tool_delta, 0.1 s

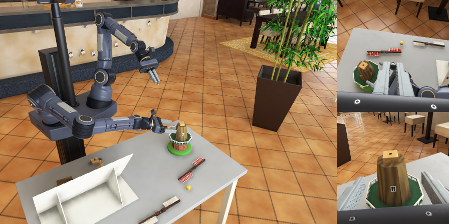R 65 838 1205, 93 26 25, 26 0 -96, 90. L -37 558 1235, 50 64 -58, -76 0 -66, 9. Base. Camera 1018, 3 52 85, 100 -5 0

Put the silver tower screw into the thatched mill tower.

R500499505 L500500500500500500491 B500500500
